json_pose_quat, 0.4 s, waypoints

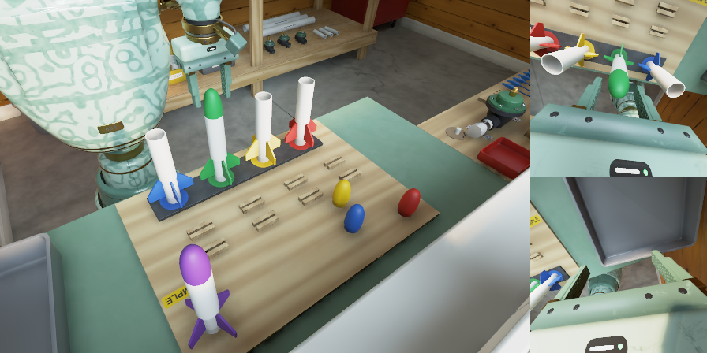R 478 -254 249, 0 0 -100, 0 -100 0, 110. L 339 219 265, -1 0 -100, 15 -99 0, 57. Base. Camera 909 68 620, -63 30 -71, 43 90 1
{"right": {"position": [0.478, -0.254, 0.249], "rotation": [0.001, 1.000, 0.000, -0.001], "gripper": 0.110}, "left": {"position": [0.339, 0.219, 0.265], "rotation": [0.000, -0.997, -0.074, 0.004], "gripper": 0.057}, "base": [0.000, 0.000, 0.000]}

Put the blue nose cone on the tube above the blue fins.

{"right": {"position": [0.479, -0.254, 0.248], "rotation": [0.000, 1.000, 0.000, -0.001]}, "left": {"position": [0.364, 0.239, 0.297], "rotation": [-0.002, -0.997, -0.074, 0.003]}, "base": [0.000, 0.000, -0.001]}
